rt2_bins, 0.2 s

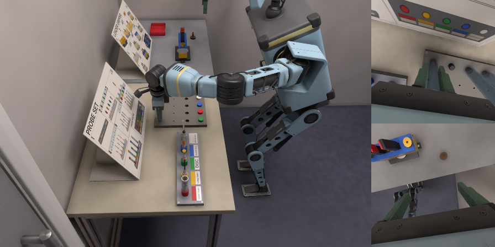R 380 -441 218, 0 0 -100, 0 -100 0, 110. L 617 280 45, 1 0 -100, 1 -100 0, 24. Base. Camera 516 1237 935, -1 -71 -70, -100 2 0

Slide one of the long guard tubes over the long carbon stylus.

0 128 128 128 128 128 128 0 128 128 138 128 128 128 254 128 128 128
